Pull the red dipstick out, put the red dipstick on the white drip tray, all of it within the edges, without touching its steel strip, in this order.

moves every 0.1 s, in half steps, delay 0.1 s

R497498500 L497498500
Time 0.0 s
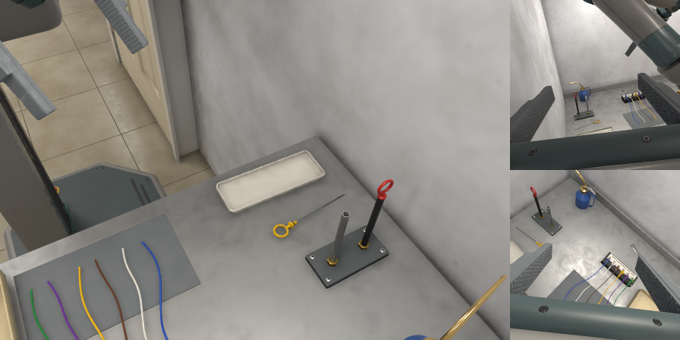C549 R462571343553577465455491411128e486502423 L472551491528508404404496472128e432623580

R499498502499498502500
R505498503498494503500
R509498504495486507500
R511498505493478510500
R513500506490470515500
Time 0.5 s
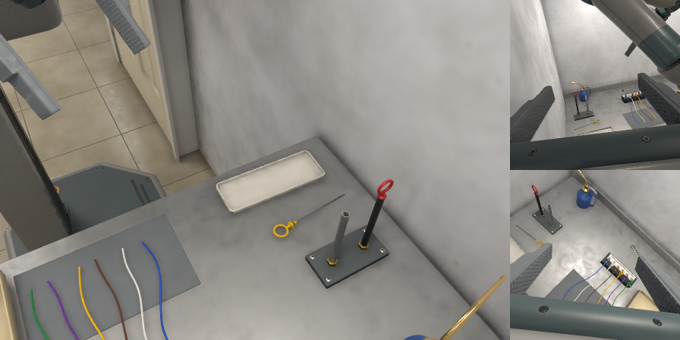C549 R463571344553578466460488409128e486503424 L472551491527508404404496472128e432623580

R514502508487464518500 L494498501
R516502509486462520500
R516502509487460518495
R518502510487460518500
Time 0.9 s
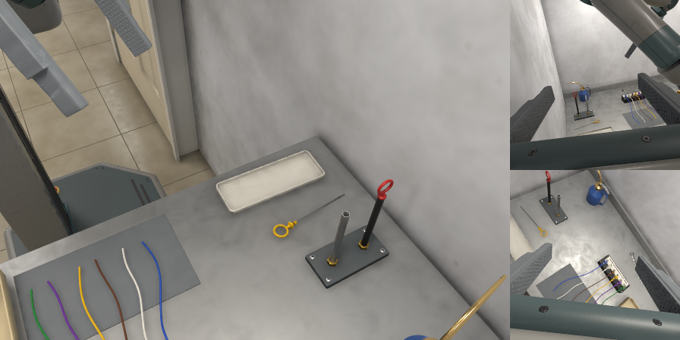C549 R466572344551581471479479405128e486503426 L472551491528508404404496472128e432623580

R520502509487458518494
R522504510485458519500
R525504510485458519494
R526506511485460519500
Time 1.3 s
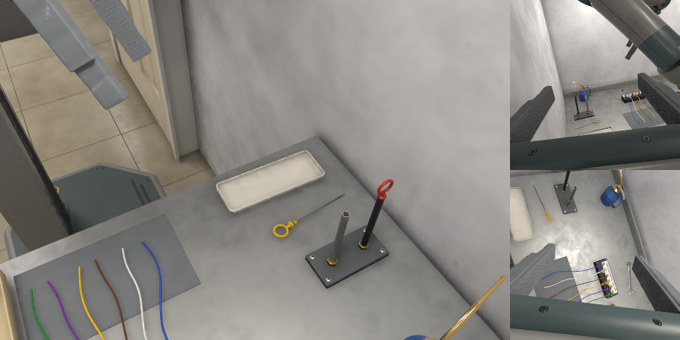C549 R470573346547585477510469405113e487504429 L472551491528508404404496472128e432623580

R526508511487460518493
R529508511486460517500
R531510512486458517492
R535510512486458517500
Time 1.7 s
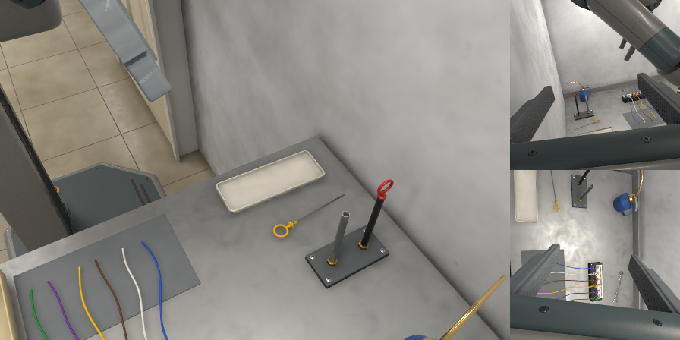C549 R475574348543588481533465412106e488506432 L472551491528508404404496472128e432623580

R539514515486458517492
R541516514486460517500
R544518514486460517492
R546520515486460517500
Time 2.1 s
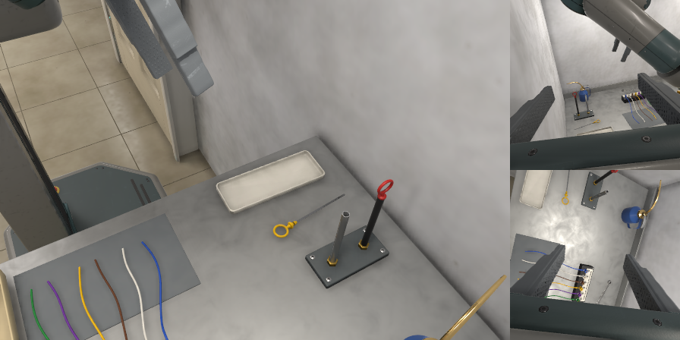C549 R483577350537591483561463430082e491510439 L472551491528508404404496472128e432623580

R550522516486458517492
R553524518486458517500
R558528518486458517493e493508544
R561532518485458514500e459464545
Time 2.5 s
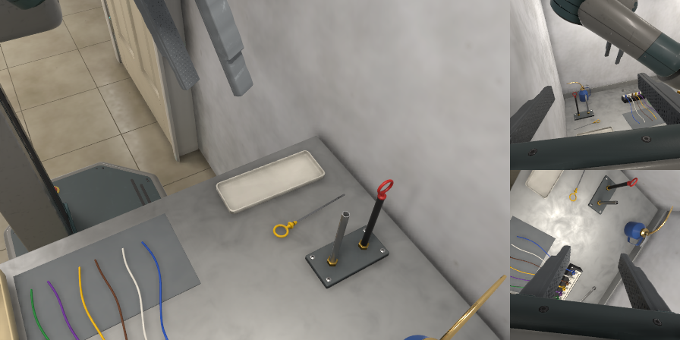C549 R492581352532594484578465448074e493515443 L472551491528509404404496472128e432623580

R564532520485458514494e432432535
R566534521484458513500e428428523
R573536522482458515500e440440509
R577542522482458515500e457456499
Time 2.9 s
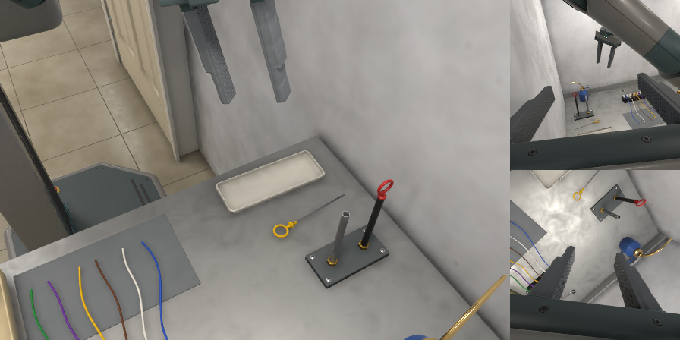C549 R505589356526595483593471476061e482504449 L472550491527508404404496472128e432623580

R582546523482458515500e472472491
R584552522484460513500e489486485
R586554524484460513497e503498482
R586558524482458512500e515508481
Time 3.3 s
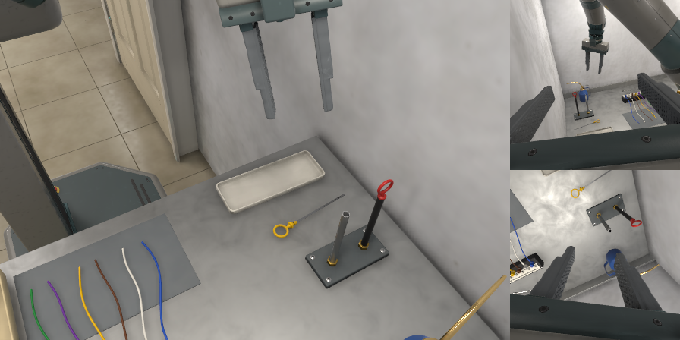C549 R518596359521596480598478500061e479500447 L472551491527508404404496472128e432623580

R587560522481458513500e526518484
R586564521481458513500e534528482
R584566520481460513500e540536484
R577568515482462512500e544540487
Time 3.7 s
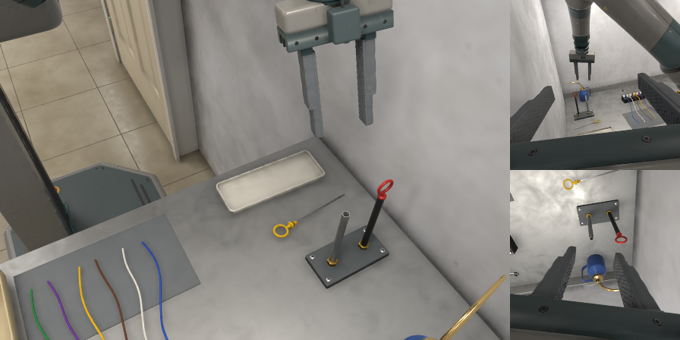C549 R535609363518595474595490530058e484504443 L472551491528508404404496472128e432623580

R568566511483466510500e545544488
R553558505488474506500e539538483
R534546500493486503500e527526475
R518530498e516514477
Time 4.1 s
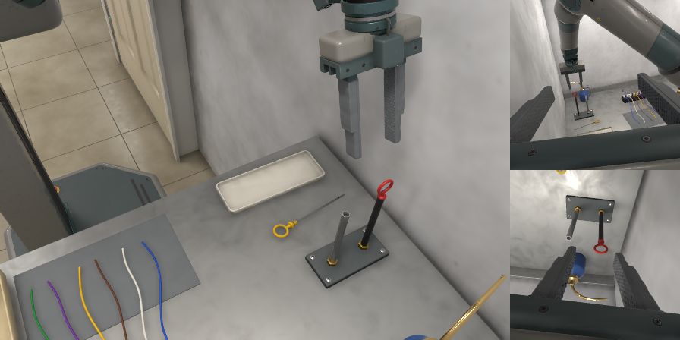C549 R547619365517593469588499547058e490509441 L472551491528508404404496472128e432623580

R506514499498498499500e508506486
hold
hold
hold
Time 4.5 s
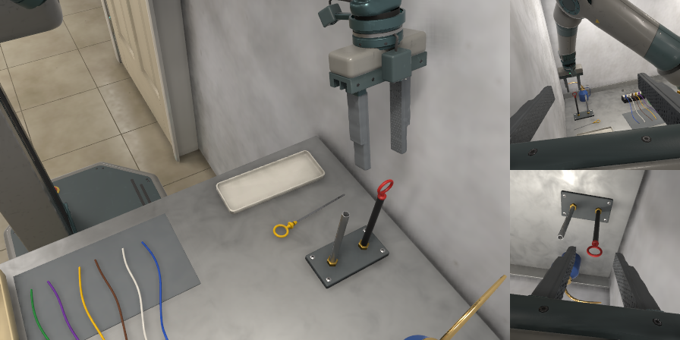C549 R549624364518593468587500549058e491510438 L472551491527508404404496472128e432623580

hold
hold
R496496499
R493494500
hold
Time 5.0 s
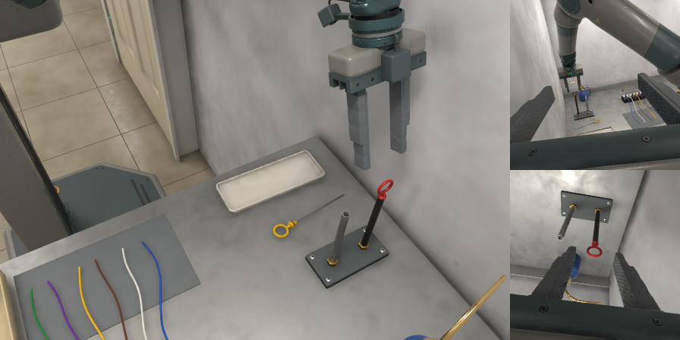C549 R549624364518593468587500549058e491510437 L472551491527508404404496472128e432623580

hold
R497496500
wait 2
R500504497
R502512494e509508487
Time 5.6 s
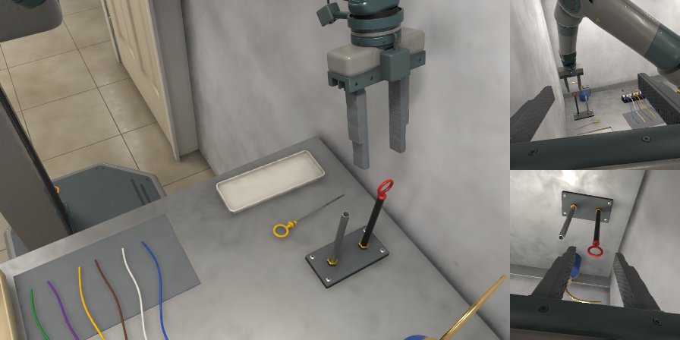C549 R549623364518593468587500549058e491510437 L472551491527508404404496472128e432623580

R505526489e515512471
R509536484500500497490e518514461
R510542482e520518458
R509542484500502497489e520520458
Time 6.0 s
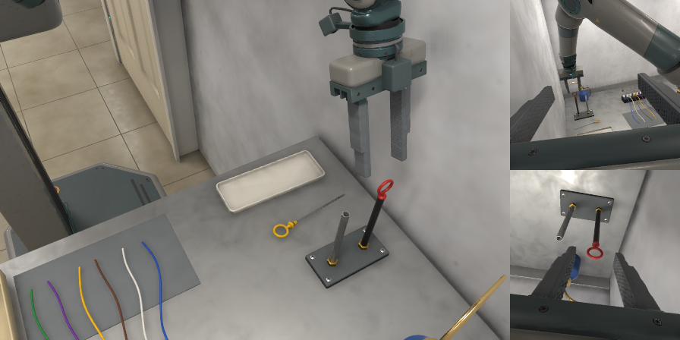C549 R550629362518593467587500549047e493512431 L472551491528508404404496472128e432623580

R506536487e518520464
R504528491500500500500e517518473
R502518494e511514481
R499512494e508510486
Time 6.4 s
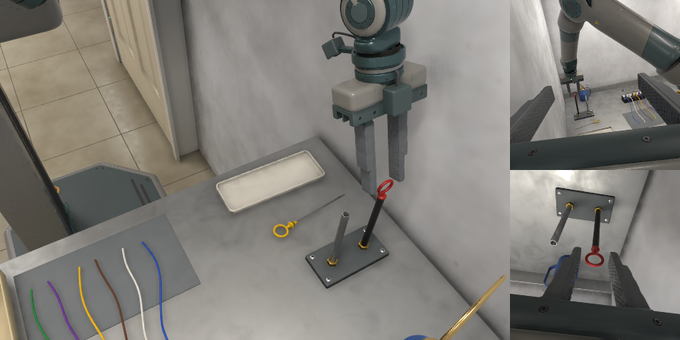C549 R552635360518593467587500548042e496514425 L472551491528508404404496472128e432623580

Re506508492
R498500499
hold
R497498500500500500460
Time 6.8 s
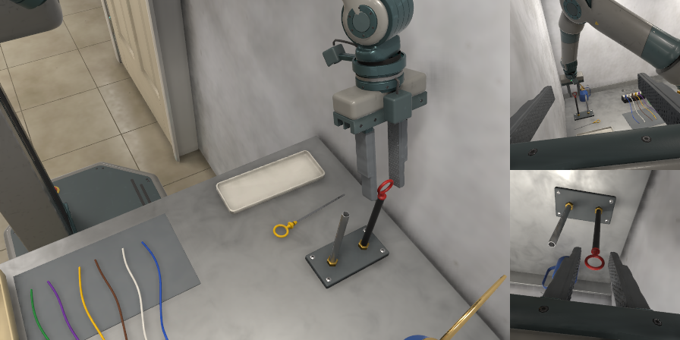C549 R552637359518593467587500549042e496514424 L472551491528508404404496472128e432623580

R497498500500500500460
R497498500500500500462
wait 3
R497490500
R497480500
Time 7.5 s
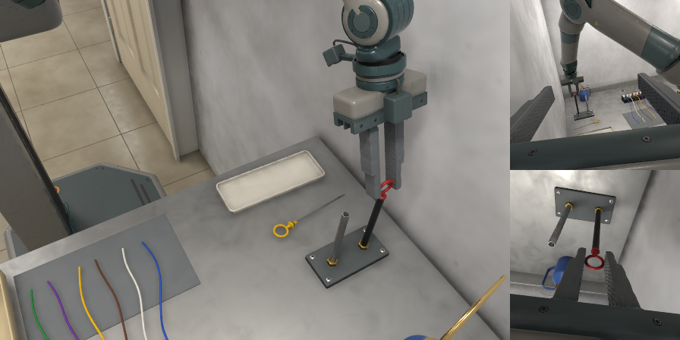C549 R552637359518593467587500549028e496514424 L472551491527508404404496472128e432623580

R497464500
R496448502
R496432502
R497418500
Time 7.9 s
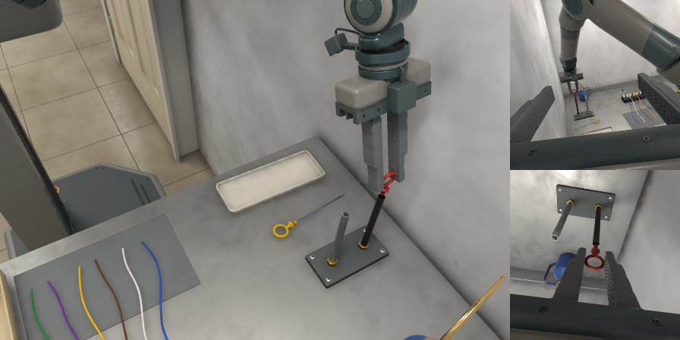C549 R552629359518593467587500549028e493510425 L472551491527508404404496472128e432623580

R497400500
R497386500
R497382500
R497388500e466470528
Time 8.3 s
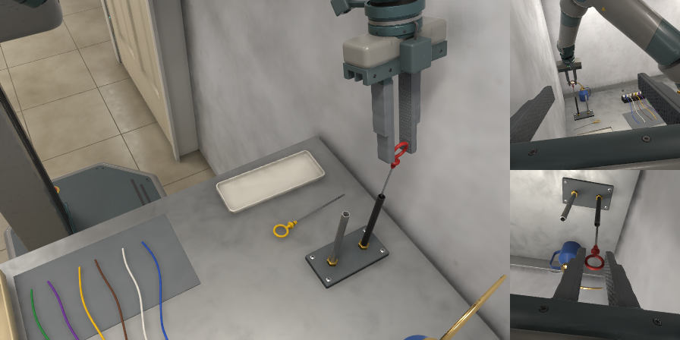C549 R552611359518593468587500549028e485502428 L472551491527508404404496472128e432623580

R497412500
R497438500
R497466500
R497484500
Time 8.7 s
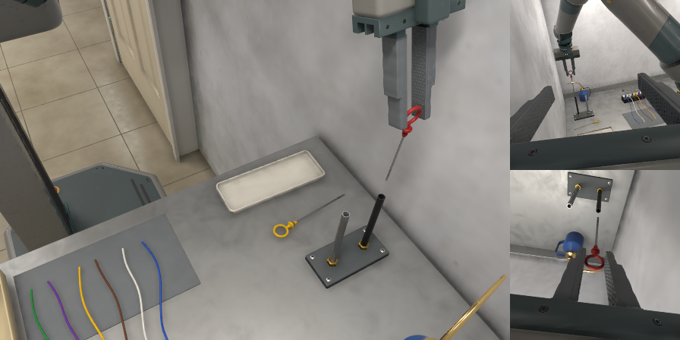C549 R552599359518593468587500549028e482499431 L472551491527508404404496472128e432623580

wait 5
R496498502
hold
hold
hold
R488506506
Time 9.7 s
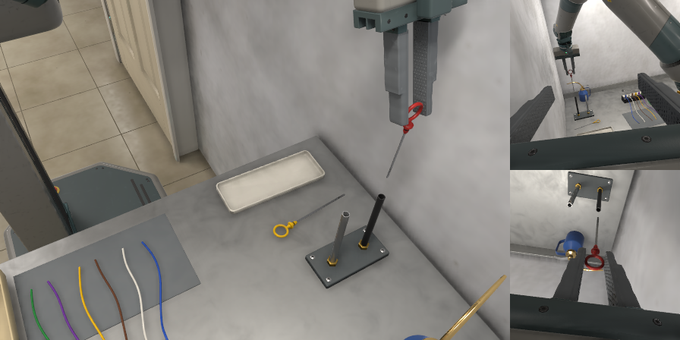C549 R552598359518593467587500549028e481499431 L472551491527508404404496472128e432623580

R476518513501502496500
R458536522502504490500
R442552530505506482500e466468489
R428568540512510476500e452456450
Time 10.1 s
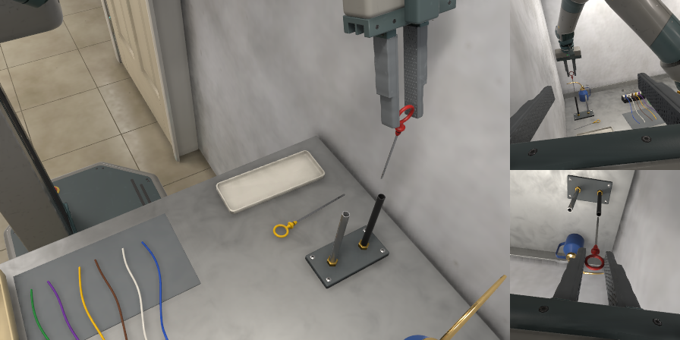C549 R548603362521592468588496547028e478495431 L472551491527508404404496472128e432623580

R420578544518512471500e443450404
R418584548523514470500e440458358
R420582549529516472500
R427578549536516474500
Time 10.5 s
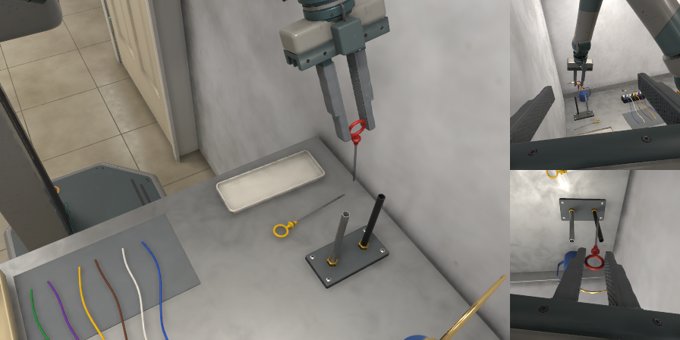C549 R535617369535590475589477539028e467487410 L472551491527508404404496472128e432623580

R432572545538516478500e461522319
R437568541538516480500e466540322
R441562539539516483500e476552349
R447556534539516486500e492552389
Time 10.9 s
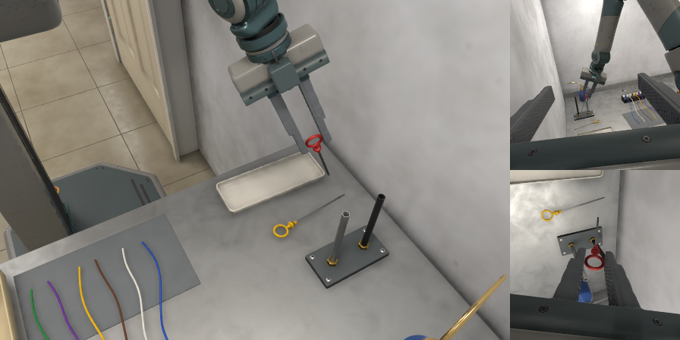C549 R525629376545589489588459525028e461490385 L472551491527508404404496472128e432623580

R451552532540516489500e508550425
R455548530538516490500e517550441
R456546528540518491500e520554443
R460544526542520493500e520558441
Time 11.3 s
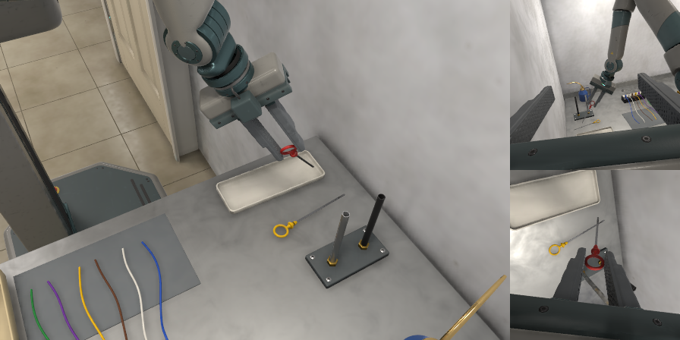C549 R515640382552585506585448503028e461501366 L472551491527508404404496472128e432623580

R461542524542520493500e518562439
R465538522542520493500e517566441
R466536520541520494500e516568443
R470534518542520495500e515570447
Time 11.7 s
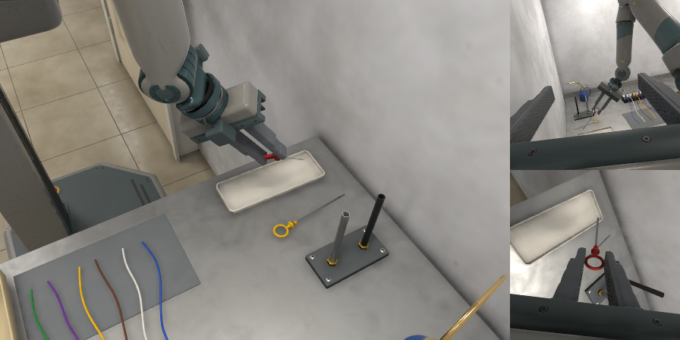C549 R510647385557580519582446482028e463509358 L472551491527509404404496472128e432623580

R473532518541522497500e521570456
R477532516541522497500e525572461
R478530514538522498500e529572469
R479528512538522498500e533574474
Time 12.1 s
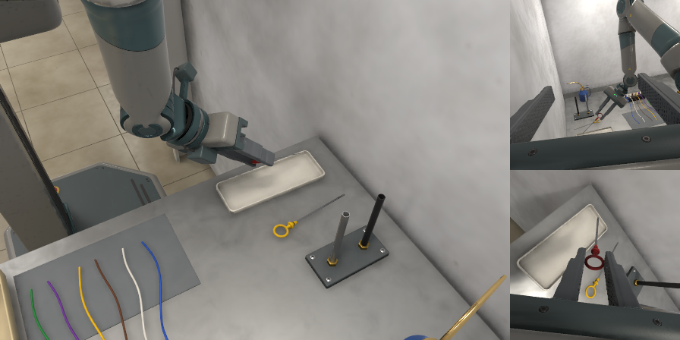C549 R506653389562572530577452458028e466521349 L472551491527508404404496472128e432623580

R480524511540524499500e534574480
R484522509540524499500e534576482
R485522507540524499500e533578484
R488522506537524499500e529580486
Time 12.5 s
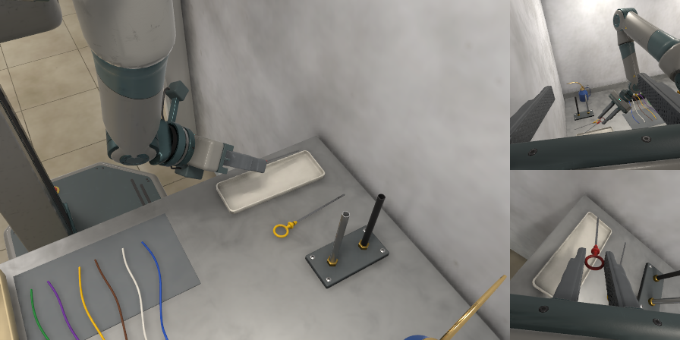C549 R503658391568563538569464437028e471534345 L472551491528508404404496472128e432623580

R488520506537526499500e517580480
R489520505537526499500e503576471
R490518503539526500500e499576473
R490520503536524501500e493570471
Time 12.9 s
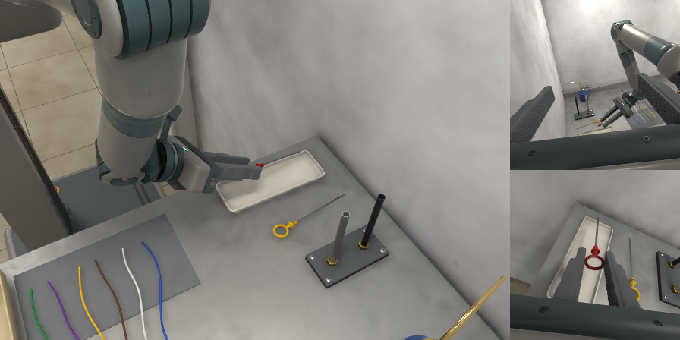C549 R501662392574554540558480421028e475548342 L472551491528509404404496472128e432623580

R492522501530522502500
R493524503522518500500
R494526501514510500500
R496520502
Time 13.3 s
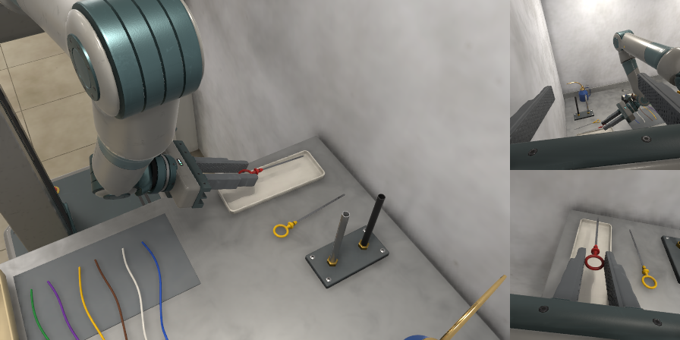C549 R500667392580546539545498411028e472562336 L472551491527509404404496472128e432623580

R497512500502502501500
hold
hold
hold
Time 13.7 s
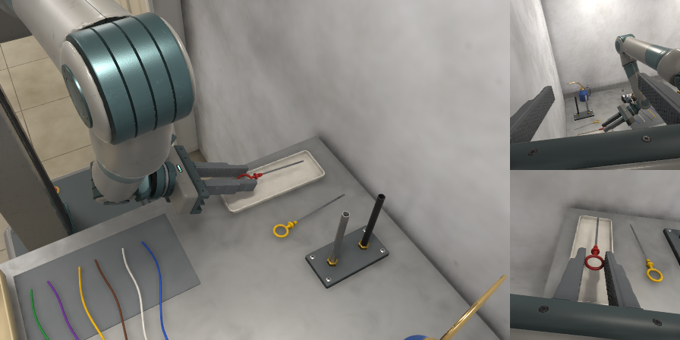C549 R500669392580546539544500410028e471564335 L472551491527508404404496472128e432623580

hold
hold
hold
R498498499
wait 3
R497502500
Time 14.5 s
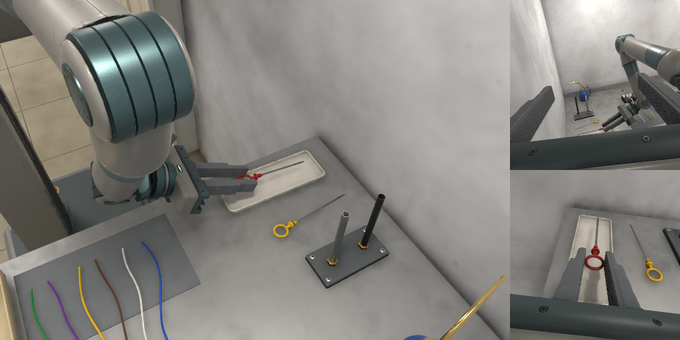C549 R500669392580546539544500410028e471564335 L472551491527508404404496472128e432623580

R496506502501498498500
R495514504
R495520504501496498500
R498524503
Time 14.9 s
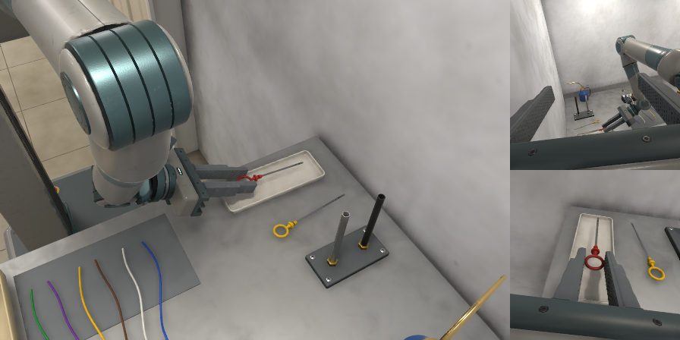C549 R500672392580545540545500411028e470567333 L472551491527508404404496472128e432623580

R497522500
R497518500
R497514500
R497510500
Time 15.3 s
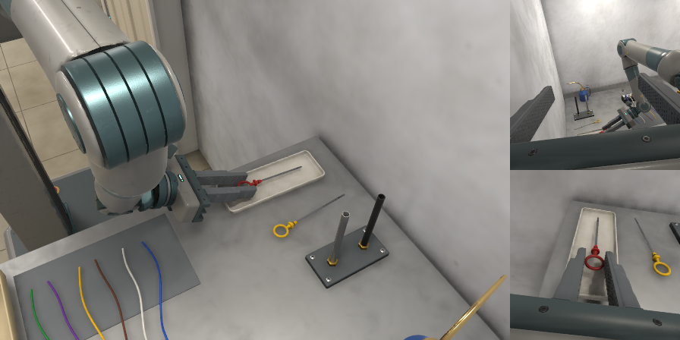C549 R500675392579545541546500411028e469570332 L472551491527508404404496472128e432623580

R497506500
R497502500
hold
hold
